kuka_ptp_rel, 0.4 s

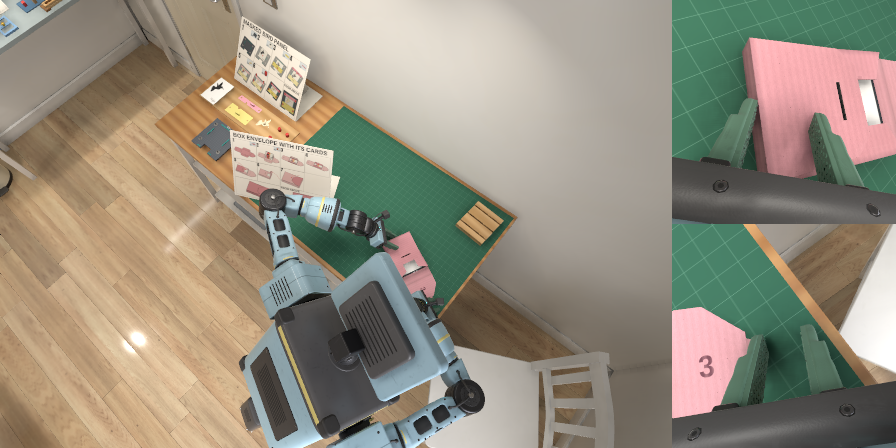R joints 108 5 -93 104 -140 95 98, 501 56 837, 60 0 -80, 0 -100 0, 29. L joints 59 87 -45 125 -106 33 26, 483 339 854, 59 -40 -71, -33 -91 24, 46. Torso joints 361. Base. Camera 113 -145 2399, 12 39 -91, 91 -42 -6

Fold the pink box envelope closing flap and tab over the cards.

R: PTP_REL {A1 1.82, A2 -0.99, A3 2.35, A4 -0.06, A5 2.28, A6 1.98, A7 -0.92}
R: GRIP(29.9)
L: GRIP(43.7)
